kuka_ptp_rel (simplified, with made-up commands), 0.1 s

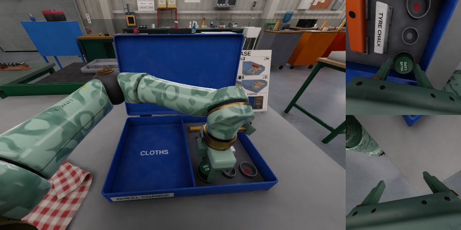R joints 109 72 -68 126 -124 134 -88, 422 -308 144, 3 5 -100, 100 9 4, 102. L joints 110 19 -88 113 -123 112 -3, 435 24 55, 0 0 -100, -87 -48 0, 58. Torso joints 178. Base. Head 25 39. Camera 220 37 401, 71 33 -62, 43 -90 0

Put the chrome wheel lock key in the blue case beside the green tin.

R: PTP_REL {A1 -1.77, A2 -2.76, A3 1.04, A4 -2.49, A5 -0.52, A6 -2.85, A7 4.90}
R: GRIP(96.0)
L: PTP_REL {A1 1.67, A2 2.28, A3 0.86, A4 1.14, A5 1.53, A6 1.08, A7 -1.51}
